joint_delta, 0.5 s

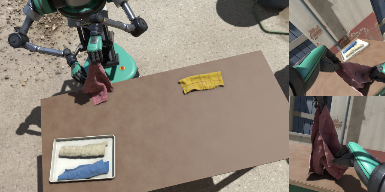R joints 50 53 -75 122 142 46 -57, 533 -42 919, 62 54 -57, 73 -12 68, 0, tips 15 41 126, 22 52 126, 4 47 125, -13 47 122, -28 49 109. L joints 63 23 -36 120 25 -90 38, 546 38 1107, 41 -14 -90, -87 23 -43, 0, tips 15 -38 126, 20 -52 126, 4 -51 126, -13 -46 122, -27 -49 109. Torso joints 229. Base. Camera 1298 234 2154, -42 2 -91, 20 98 -7

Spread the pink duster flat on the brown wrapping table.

R552602534454418231527500t501520493i499491497m500496498r500501500l500500500 L495499500495489513507500t502481493i499511496m500504498l500500500 B500500500
